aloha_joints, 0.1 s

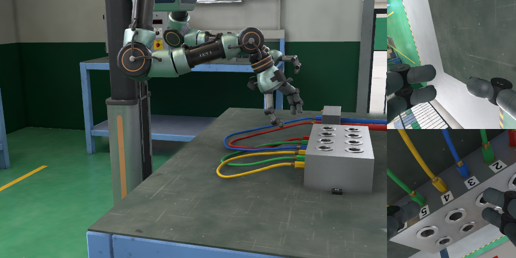R joints -12 17 118 16 -79 -48, 453 -286 969, 45 4 -89, 49 82 28, 65, tips 0 -42 142, 12 40 143, -12 40 143. L joints -27 31 118 15 -34 2, 474 320 996, 82 -8 -57, -54 27 -80, 28, tips 0 23 130, 12 -23 131, -12 -22 131. Torso joints 880. Base. Camera 459 -1570 1256, -20 95 -24, 98 20 -2
[-0.464, 0.534, 2.059, 0.262, -0.590, 0.037, 0.23, 0.000, 0.023, 0.130, 0.012, -0.023, 0.131, -0.012, -0.022, 0.131, -0.202, 0.296, 2.064, 0.277, -1.374, -0.836, 0.51, 0.000, -0.042, 0.142, 0.012, 0.040, 0.143, -0.012, 0.040, 0.143, 0.880, 0.000, 0.000, 0.000]

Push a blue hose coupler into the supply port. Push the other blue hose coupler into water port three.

[-0.464, 0.534, 2.059, 0.261, -0.591, 0.037, 0.23, 0.000, 0.023, 0.130, 0.012, -0.022, 0.131, -0.012, -0.022, 0.131, -0.361, 0.447, 2.149, 0.331, -1.104, -0.498, 0.54, 0.000, -0.042, 0.143, 0.012, 0.043, 0.146, -0.012, 0.043, 0.145, 0.880, 0.000, 0.000, 0.000]
